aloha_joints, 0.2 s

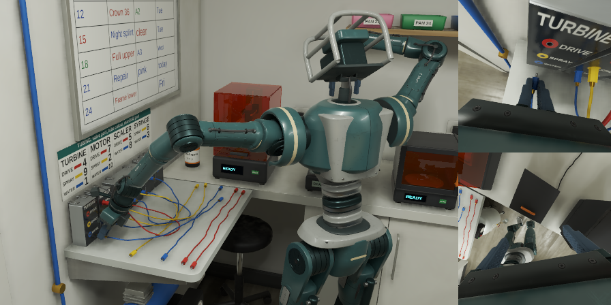R joints -12 133 44 109 139 -96 44, 334 -250 428, 0 0 -100, 0 -100 0, 110. L joints 36 106 -85 88 78 -19 50, 267 725 45, 34 37 -86, 74 -67 0, 12. Torso joints 500. Base. Camera -1064 913 773, 85 -41 -33, -42 -91 2
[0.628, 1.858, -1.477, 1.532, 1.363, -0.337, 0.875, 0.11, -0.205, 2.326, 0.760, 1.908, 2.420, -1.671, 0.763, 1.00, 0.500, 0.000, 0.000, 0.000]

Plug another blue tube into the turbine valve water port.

[0.627, 1.844, -1.473, 1.509, 1.388, -0.337, 0.846, 0.00, -0.205, 2.326, 0.759, 1.909, 2.420, -1.672, 0.763, 1.00, 0.500, 0.000, 0.000, 0.000]
